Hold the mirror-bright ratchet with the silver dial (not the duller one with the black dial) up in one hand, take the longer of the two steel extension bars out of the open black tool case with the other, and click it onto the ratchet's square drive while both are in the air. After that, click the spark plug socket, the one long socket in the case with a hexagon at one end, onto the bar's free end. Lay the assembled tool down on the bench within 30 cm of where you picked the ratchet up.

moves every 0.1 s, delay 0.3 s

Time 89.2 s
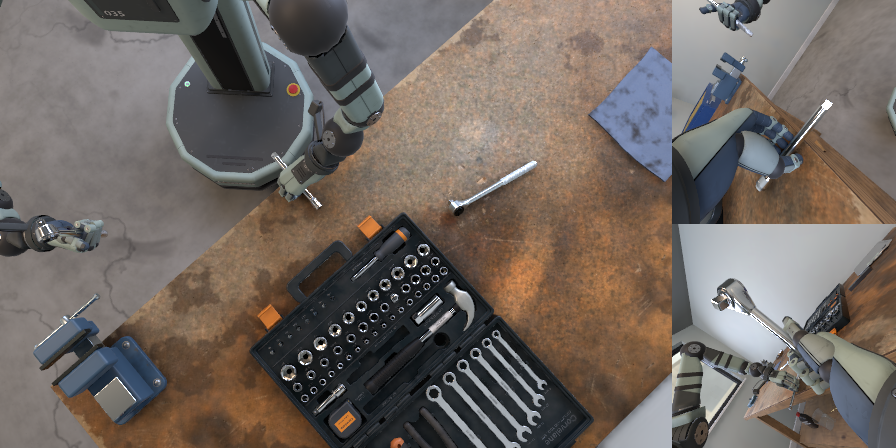C583 R398703277570468564569505428000t554581566i519536548m504536544r490535541e313704328 L480743300498600502583501556020t512476604i518443605m504445605r490447602e491633327

Lt501494498i500505498m500504499r500504500
Lt500497499i500502499m500502499r500501500
Lt500500499i499500500m500500499r500498500
L500499502i500499501m500499500r500497500
Lt500500499i500499500m500499500r500497500
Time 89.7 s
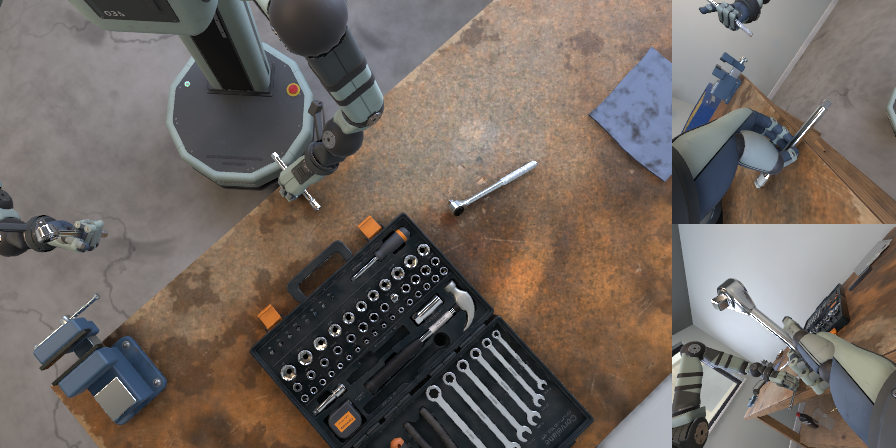C583 R398703277570468564569505428000t554581566i519536548m504536544r490535541e313704328 L480744300498600502583501556008t513468602i517447604m503448604r490449602e492634327

Li500499500m500498500
Lt500501500i500498500m500498500r500497500
Lt500507501i500495500m500495500r500494500
Lt500510502i500494500m500494500r500493500
Lt500510502i501494500m500495500
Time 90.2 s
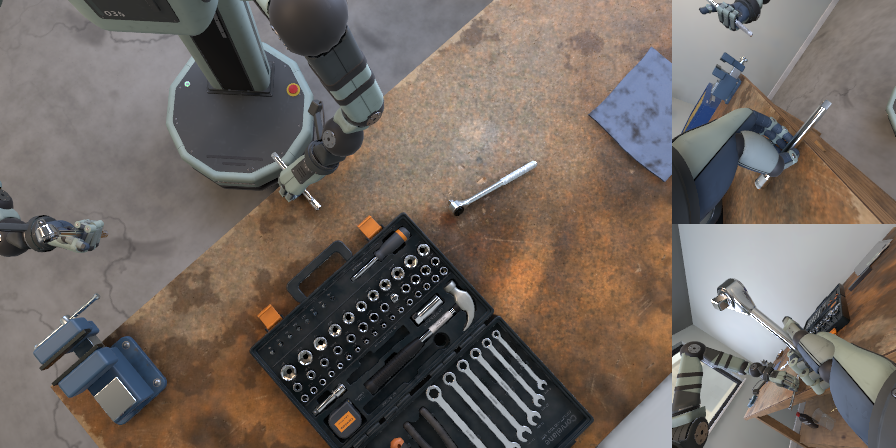C583 R398703277570468564569505428000t554581566i519536548m504536544r490535541e313704328 L480743300498600502583501556011t513469602i517445605m503446604r490445602e491633327

Lt499508502i501497501m500497501
Li500499501m500498501
Lt500504501
Lt500503500i500501500
L500499501t500503500
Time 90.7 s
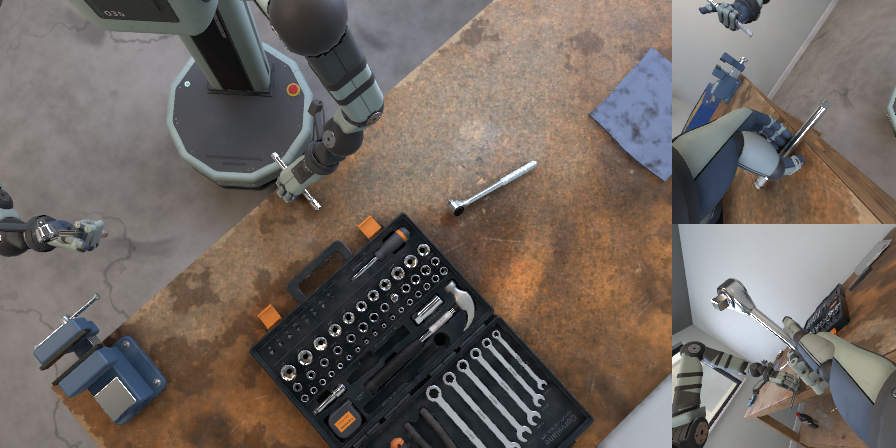C583 R398703277570468564569505428000t554581566i519536548m504536544r490535541e313704328 L479743300498600502583501556030t513481604i518438606m503439605r490438602e491633327

Lt500503500
L500499501t500501500
hold
Lt500499500
L500498501
L500496501
L500493501
L500489502
L500484502
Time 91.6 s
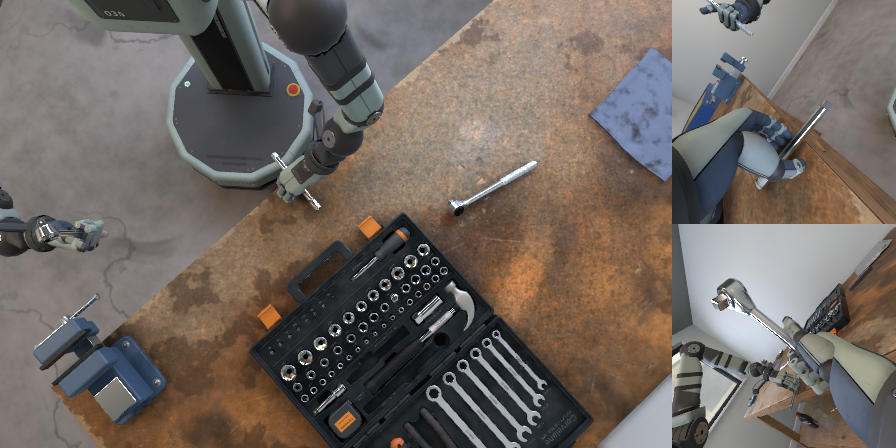C583 R398703277570468564569505428000t554581566i519536548m504536544r490535541e313704328 L480743300498600502583501556032t513483604i518439606m503438605r490438602e491633327

L500481501
L499482501
L499486501
L500491501
L501495501
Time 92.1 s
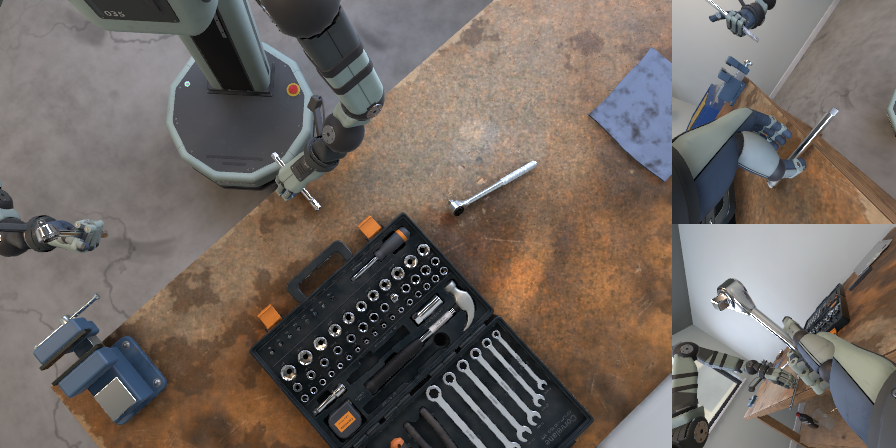C583 R398703277570468564569505428000t554581566i519536548m504536544r490535541e313704328 L480736300498600502583501556032t513483604i518439606m503438605r490438602e488627332

hold
hold
hold
Lt505498500i500495500m500499500
Lt526485498i501479499m500490502r499495501
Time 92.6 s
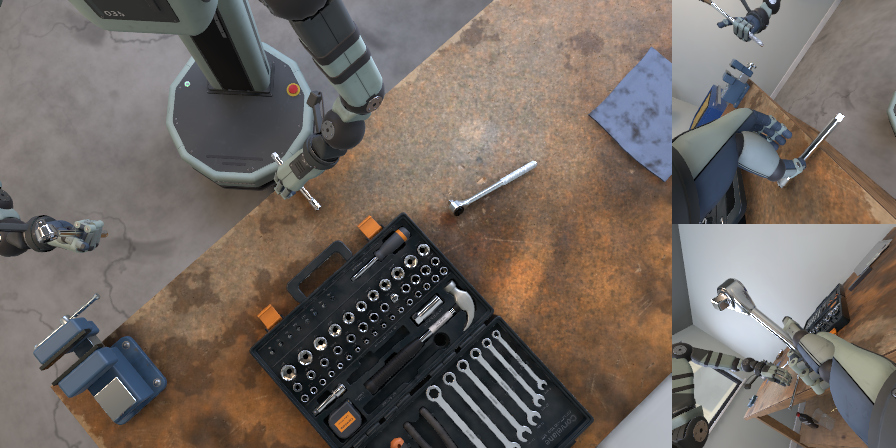C583 R398703277570468564569505428000t554581566i519536548m504536544r490535541e313704328 L480733300498600502583501556032t513483604i518439606m503438605r490438602e487626334

Lt541467487i503460491m500463500r499484501
Lt538452472i504454482m500447490r497458493
Lt515447463i504462477m500448479r496449481
Lt495458468i502480484r497461480
Lt490478483i501494494m501490492r499485490
Lt493493495i500503503m501501500r500498498
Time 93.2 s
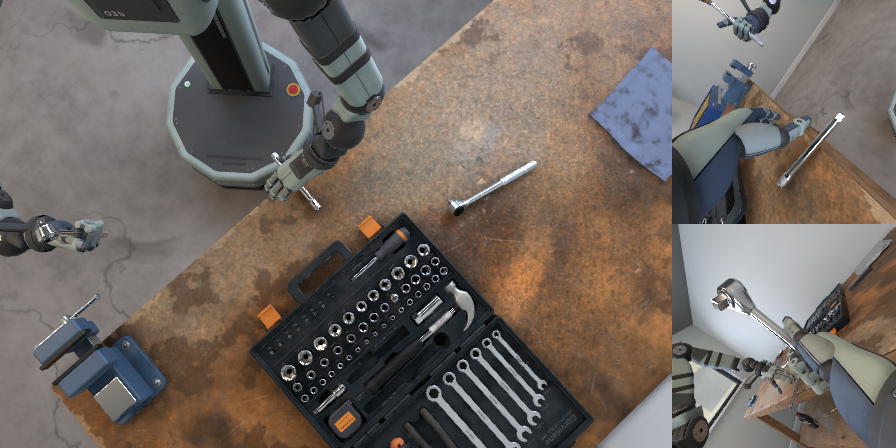C583 R398703277570468564569505428000t554581566i519536548m504536544r490535541e313704328 L480733300498600502583501556038t561437580i522388590m503386598r487398597e488626334

Lt498499500i499518511m500512508r501506504
Lt502502502i498536510m500530511r502520510
Lt503504503i497542501m500543505r503537508
Li498532493m500538498r502540501
Lm500524493r501529494
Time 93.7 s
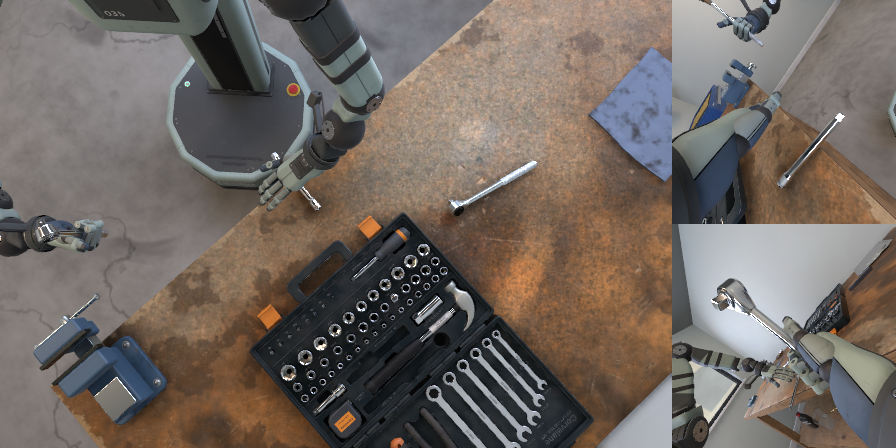C583 R398703277570468564569505428000t554581566i519536548m504536544r490535541e313704328 L480733300498600502583501556008t552416564i521401595m504389597r486390591e488626334

Lt501501501i500505497
Lr500506496
hold
L499499501501497498500
L499498501504492496500
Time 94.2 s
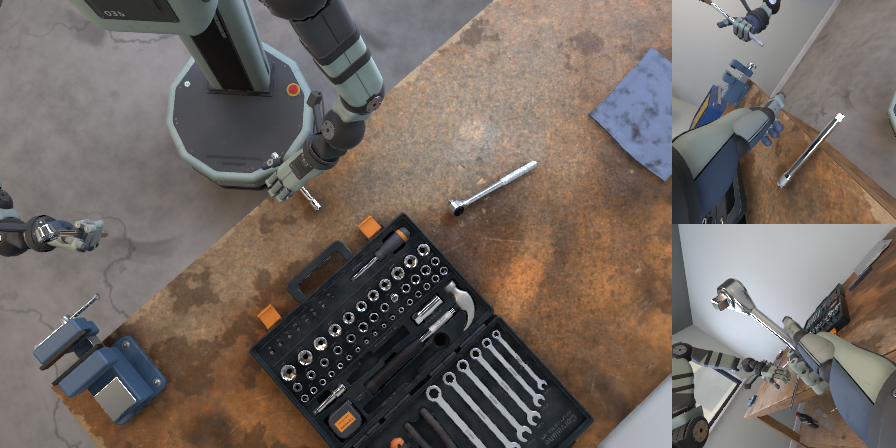C583 R398703277570468564569505428000t554581566i519536548m504536544r490535541e313704328 L480733300498600502583501556000t554419567i519432588m504429594r489432590e488626334

L498496500507484493500
L498495499510476490500
L498494500512470489500
L499494500513467489500
L500495501511465492500
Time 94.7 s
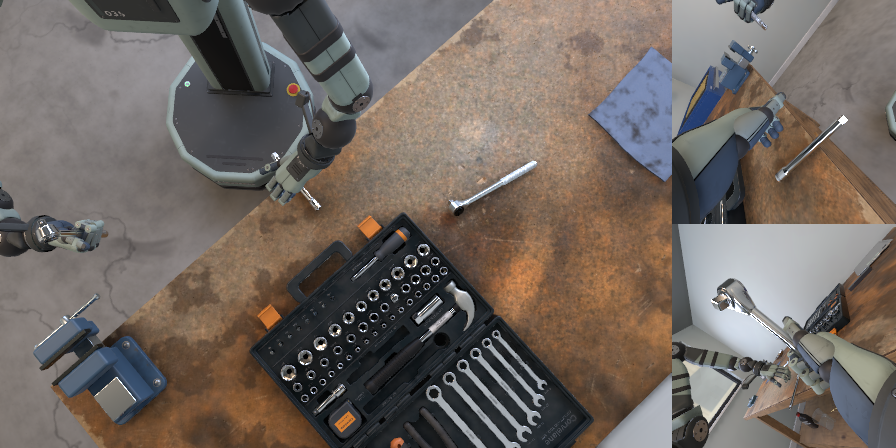C583 R398703277570468564569505428000t554581566i519536548m504536544r490535541e313704328 L480732300506599512568487572000t554419567i519432588m504429593r489434589e477622335

L502497502509463495500e462502501
L503498503507462498500
L504499504505461500500
L504499505503461501500
L504499506503461501500
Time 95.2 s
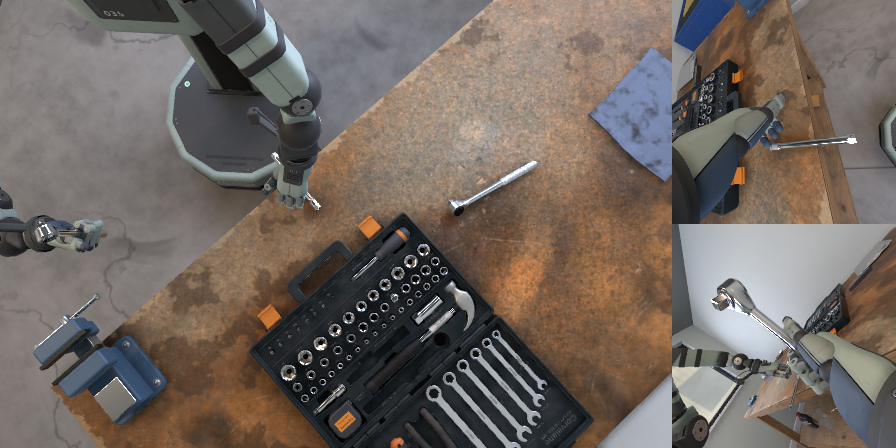C583 R398703277570468564569505428000t554581566i519536548m504536544r490535541e313704328 L480730301505594534516465592000t554419567i519432588m504429593r489434589e458620336

L503499506502461500500e491499504
L502499507501461499500e494497506
L500500508500461498500e497496508
L499502509498461496500e500495509
L497503508497462494500e501496508
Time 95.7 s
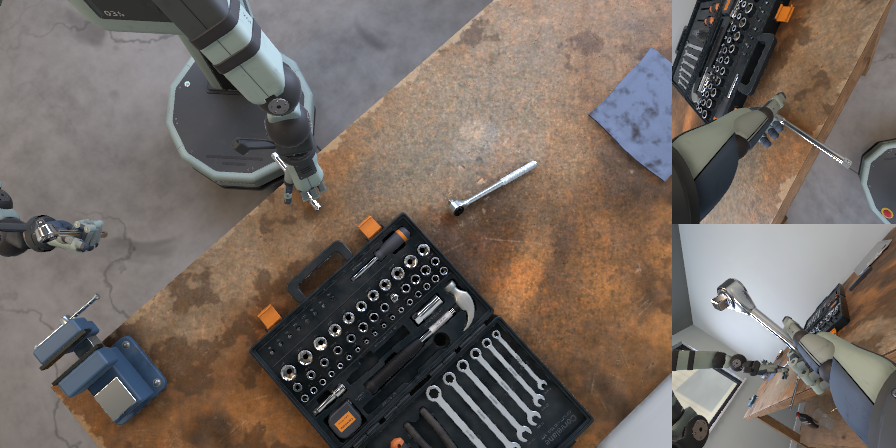C583 R398703277570468564569505428000t554581566i519536548m504536544r490535541e313704328 L481729303477592533447460575000t554419567i519432588m504429593r489434589e450620339

L496503509497462492500e501498504
L495504509497462491500e504499499
L494505509497462491500e502502494
L494507509498464489500e497508487
L495509507499466487500e498513478
